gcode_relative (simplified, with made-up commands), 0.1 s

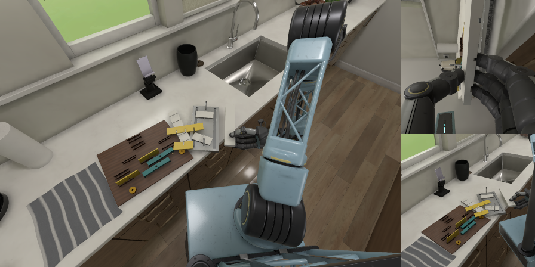R 437 -19 975, 20 96 -18, -4 -18 -98, 8, tips 0 -17 175, 30 15 178, 0 15 178, -30 14 177. Camera 11 195 1677, 55 -6 -83, -11 -99 0

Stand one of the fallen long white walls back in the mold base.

G91 G1 X3.9 Y-3.5 Z10.0 A-2.3 B0.4 C0.5 S0.0
